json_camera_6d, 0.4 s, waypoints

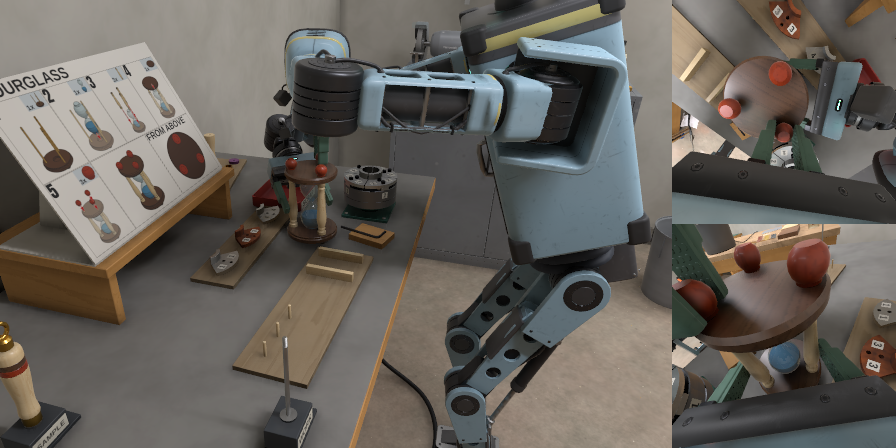R -61 -46 1126, 35 80 -49, -92 19 -35, 88. L -32 -144 1098, -2 88 47, -27 -46 85, 24. Base. Camera 559, 1 -88 -47
{"right": {"position": [-0.061, -0.046, 1.126], "rotation": [0.191, -0.569, -0.800, -0.918, 0.185, -0.351], "gripper": 0.088}, "left": {"position": [-0.032, -0.144, 1.098], "rotation": [-0.964, 0.113, -0.240, -0.265, -0.461, 0.847], "gripper": 0.024}, "base": [0.000, 0.000, 0.000]}

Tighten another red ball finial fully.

{"right": {"position": [-0.061, -0.046, 1.127], "rotation": [0.194, -0.569, -0.799, -0.917, 0.185, -0.354], "gripper": 0.081}, "left": {"position": [-0.032, -0.144, 1.097], "rotation": [-0.981, 0.081, -0.177, -0.195, -0.466, 0.863], "gripper": 0.014}, "base": [0.000, 0.000, 0.000]}
